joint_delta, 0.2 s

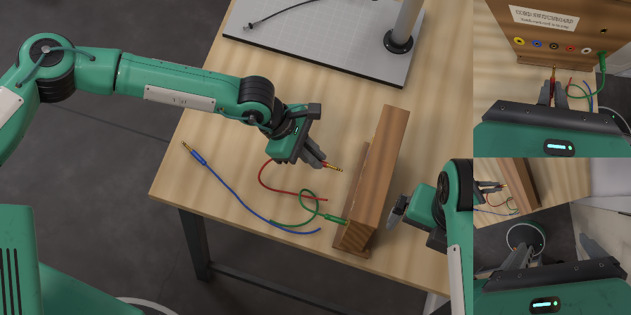R joints 3 116 15 109 120 -96 24, 428 -479 373, 0 0 -100, 0 -100 0, 110. L joints 84 -1 -98 72 -79 40 -22, 600 -260 88, 3 -66 -75, -100 -4 -1, 10. Torso joints 592. Base. Camera 55 -344 1333, 36 17 -92, 42 -91 -1

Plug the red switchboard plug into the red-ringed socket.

R499501501499500501500500 L529485473544456470617490 B500500500
